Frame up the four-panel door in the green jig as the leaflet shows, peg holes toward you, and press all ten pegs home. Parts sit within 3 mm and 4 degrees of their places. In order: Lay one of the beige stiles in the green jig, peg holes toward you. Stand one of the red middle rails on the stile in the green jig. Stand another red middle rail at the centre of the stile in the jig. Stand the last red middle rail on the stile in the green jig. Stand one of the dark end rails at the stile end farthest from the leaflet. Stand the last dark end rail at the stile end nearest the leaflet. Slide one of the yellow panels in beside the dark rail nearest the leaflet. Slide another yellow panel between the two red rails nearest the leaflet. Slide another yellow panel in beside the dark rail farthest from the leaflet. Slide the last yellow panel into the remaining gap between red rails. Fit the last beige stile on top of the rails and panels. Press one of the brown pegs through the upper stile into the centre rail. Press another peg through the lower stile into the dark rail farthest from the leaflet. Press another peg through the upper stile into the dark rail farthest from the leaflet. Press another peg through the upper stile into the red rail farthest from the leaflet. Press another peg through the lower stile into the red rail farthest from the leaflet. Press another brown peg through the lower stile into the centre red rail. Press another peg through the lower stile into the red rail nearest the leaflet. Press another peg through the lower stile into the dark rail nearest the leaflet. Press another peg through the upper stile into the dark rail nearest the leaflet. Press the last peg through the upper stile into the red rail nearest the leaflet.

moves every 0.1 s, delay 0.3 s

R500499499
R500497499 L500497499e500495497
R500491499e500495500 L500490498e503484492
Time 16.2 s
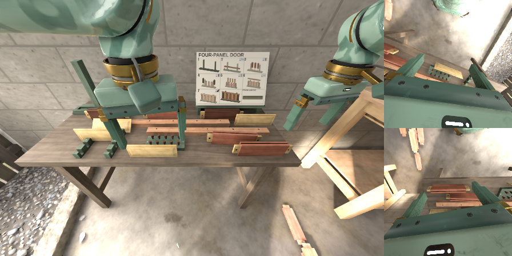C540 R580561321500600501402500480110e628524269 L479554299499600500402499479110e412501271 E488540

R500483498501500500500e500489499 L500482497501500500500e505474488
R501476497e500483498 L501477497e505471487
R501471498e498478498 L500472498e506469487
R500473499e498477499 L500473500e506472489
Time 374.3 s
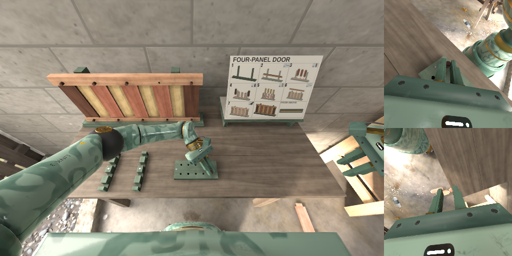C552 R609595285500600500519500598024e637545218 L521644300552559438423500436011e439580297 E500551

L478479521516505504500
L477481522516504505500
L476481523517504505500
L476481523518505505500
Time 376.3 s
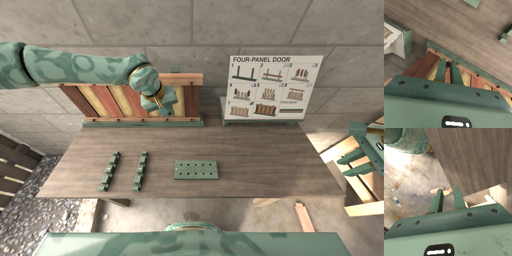C552 R609595285500600500519500598024e637545218 L477598346521593530405527484012e403527298 E500551

L481481529515503504500
L488489529510502503500
L495496525
L499500515
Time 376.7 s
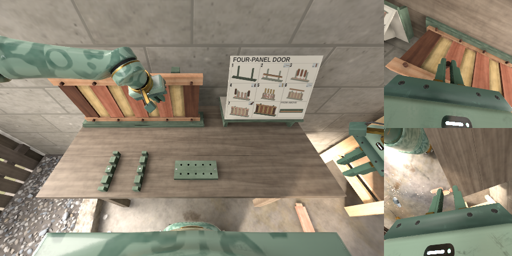C552 R609595285500600500519500598024e637545218 L467588356518584552403523496012e397523293 E500551

hold
hold
hold
hold
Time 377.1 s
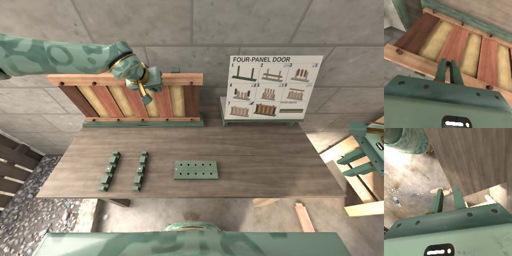C552 R609595285500600500519500598024e637545218 L464585366516580558402520500012e398523294 E500551

L500500500
L500499501
L500499503
L500499505
L500499505
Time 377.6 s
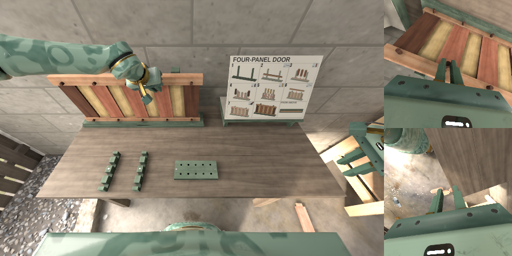C552 R609595285500600500519500598024e637545218 L464585366516579558402520500012e398524294 E500551

L500499505
L500499505
L500500505
L499500506501500500500
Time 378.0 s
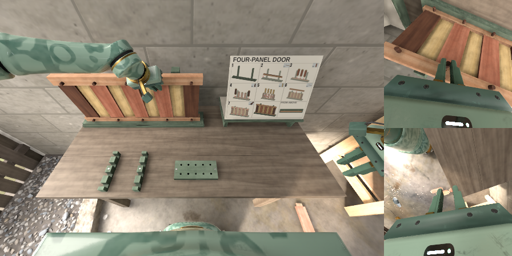C552 R609595285500600500519500598024e637545218 L464585368516580558402520500012e399524294 E500551

L499500507
L500500507
L500500506
L500500507
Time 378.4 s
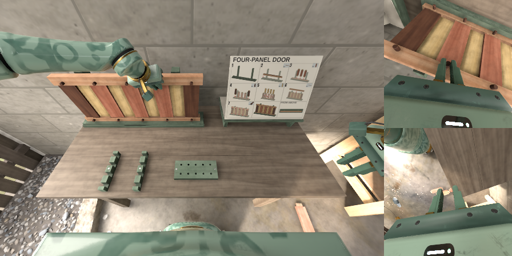C551 R609595285500600501519499598024e637545218 L464585371516579559402520500012e400524295 E500551

L500500507
L500500505
hold
hold
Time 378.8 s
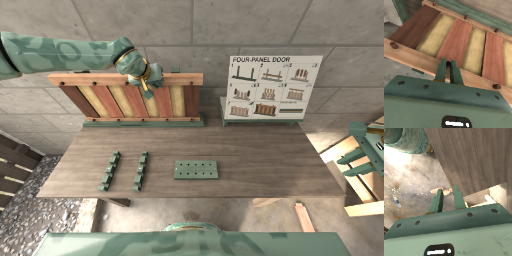C551 R609595285500600501519499598024e637546218 L464585373516579559402520500012e401525296 E500551

hold
L500500501500500500500
hold
hold
hold
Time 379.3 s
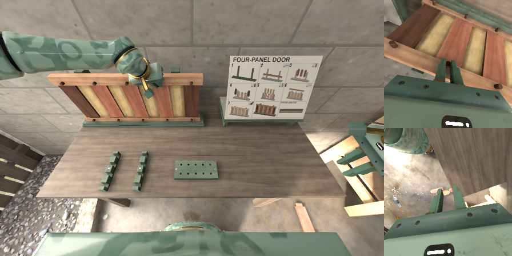C551 R609595285500600501519499598024e637546218 L464585374516579559402520500012e401525296 E500551

L500500500
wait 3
L500500500500500500510
L500500500500500500508
hold
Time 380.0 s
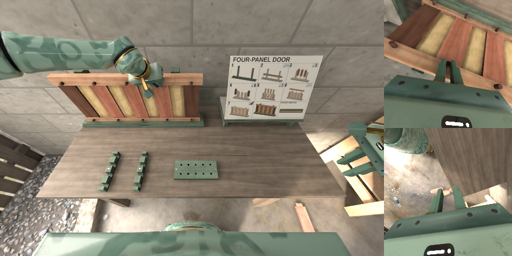C551 R609595285500600500519500598024e637545218 L464585374516579559402520500012e401525296 E500551

hold
L500499499
L500500495
L500500491
L500500489
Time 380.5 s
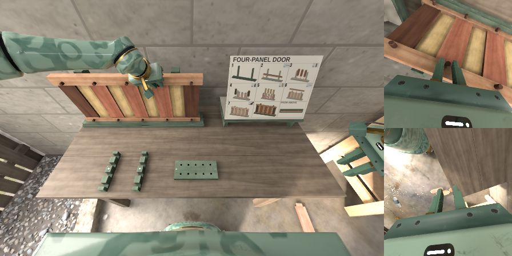C552 R609595285500600500519500598024e637545218 L464585374516579559402520500020e401525296 E500551

L500500488
L500500492
hold
L500500499
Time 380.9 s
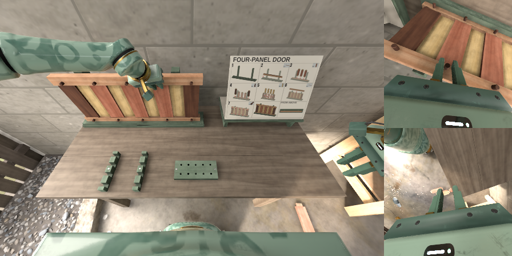C552 R609595285500600500519500598024e637545218 L464585371516579559402520500020e400524295 E500551

L500500499500500500481
hold
hold
hold
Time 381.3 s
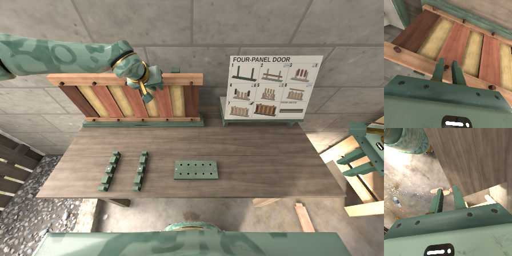C552 R609595285500600500519500598024e637545218 L464585369516579559402520500020e399524294 E500551

L500500501
L500500503
L500500506
L500499509
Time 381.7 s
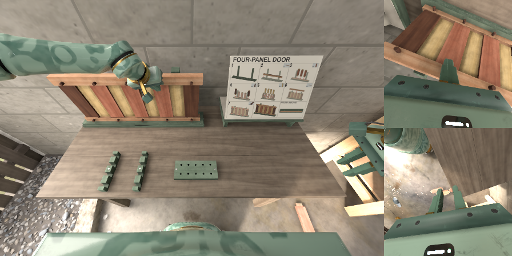C552 R609595285500600500519500598024e637545218 L464585369516579559402520500000e399524294 E500551

L499499511
L499499514
L498500515
L499500512
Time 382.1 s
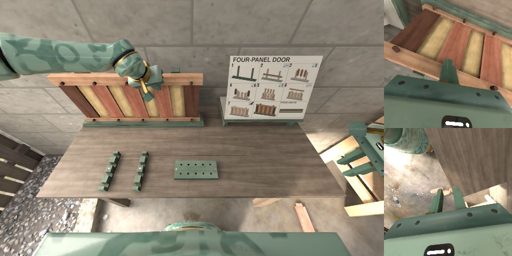C551 R609595285500600501519499598024e637546218 L464586371516580558402520500000e400524296 E500551

hold
hold
hold
hold
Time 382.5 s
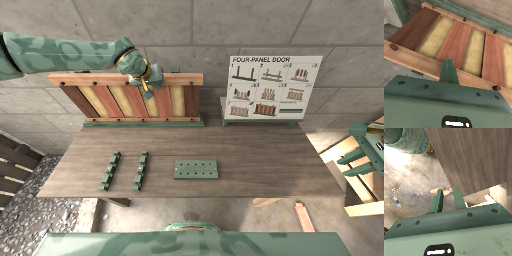C551 R609595285500600501519499598024e637546219 L464586373516580557402520500000e401525297 E500551

L499499507
L499498498
L498498487502499500510
L493499471500496499506
L486498461498492498500
L479500463495488497507
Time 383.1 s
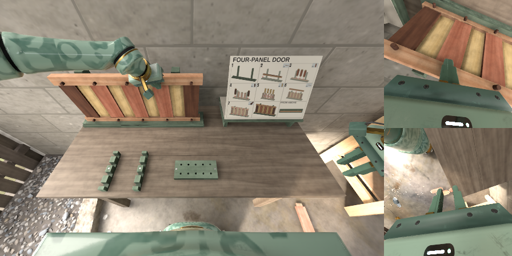C552 R609595285500600500519500598024e637545218 L464585371516580558402520500000e399524295 E500551

L474503470494485496510
L472505473493483496500
L472504472493483496504
L472503471493483496500
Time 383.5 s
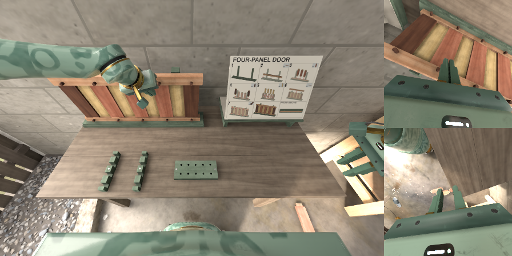C551 R609595285500600501519499598024e637546218 L459585359513581557403523489007e393523290 E500551

L471504471493482496505
L471505471493482496500
L471504471493483496505
L472504471493483496500
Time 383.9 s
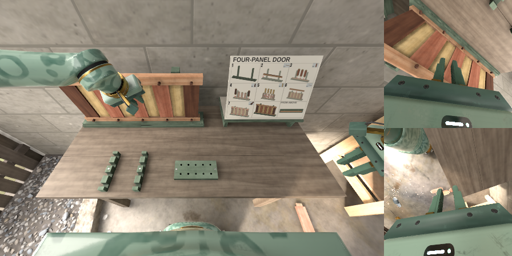C551 R609595285500600500519500598024e637545218 L446587345504586551412527461021e382523280 E500551

L472504471493483496504
L472504471493483496500
L472504471493483496505
L472504471493483496500
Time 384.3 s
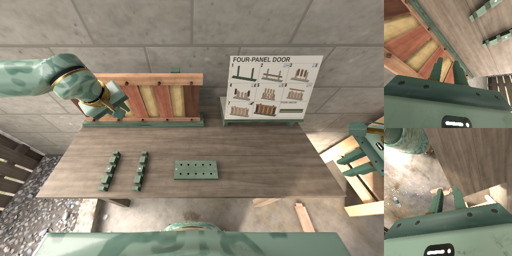C552 R609595285500600500519500598024e637545218 L435589335498590544425528440026e376525273 E500551

L473504470493483496504
L473504470493482496500
L473503471493483496500
L473503471493483496500
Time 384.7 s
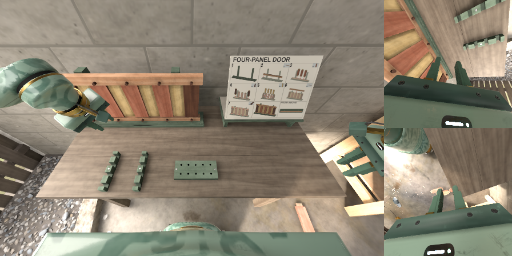C552 R609595285500600500519500598024e637545218 L423590323495594534443525422035e369529261 E500551

L473504470493483497500
L473504470493483497500
L474503471493483496500
L474503471493483496500
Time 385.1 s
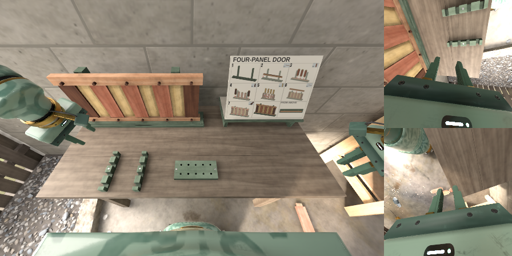C552 R609595285500600500519500598024e637545218 L412592310494597524467520408039e363535247 E500551

L474503471493483496500
L474503470492482496500e502521468
L475503472493483497500
L480502478494487497500
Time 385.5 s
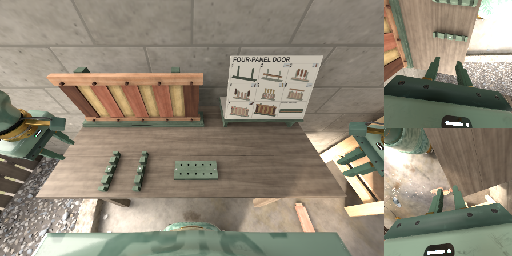C552 R609595285500600500519500598024e637545218 L401594298495599513491513401039e361542233 E500551

L485502483496491498500
L492501491498495499500
L497500497499498500500
hold
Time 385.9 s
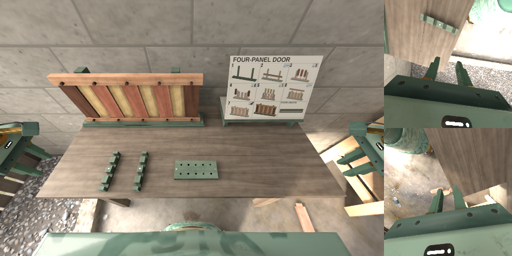C551 R609595285500600500519500598024e637545218 L391595287499600503515503401039e362550220 E500551

hold
hold
L500500499
hold
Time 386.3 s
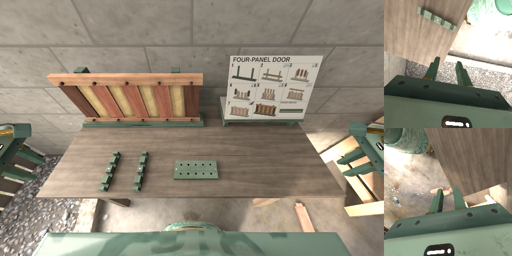C552 R609595285500600500519500598024e637545218 L389595285500600501519501402039e362551218 E500551

hold
hold
hold
hold
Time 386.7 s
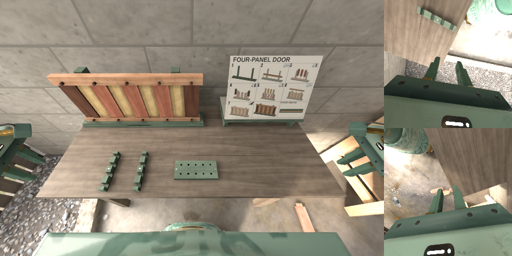C552 R609595285500600500519500598024e637545218 L389595284499600501519501402039e363551217 E500551

hold
hold
hold
hold
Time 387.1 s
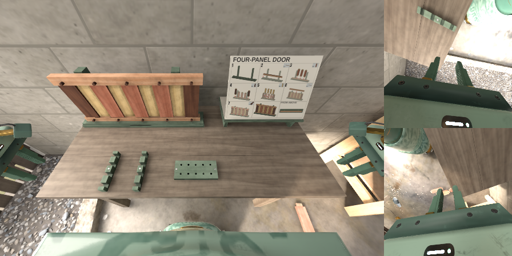C552 R609595285500600500519500598024e637545218 L389595284499600501519501402039e363551217 E500551

done
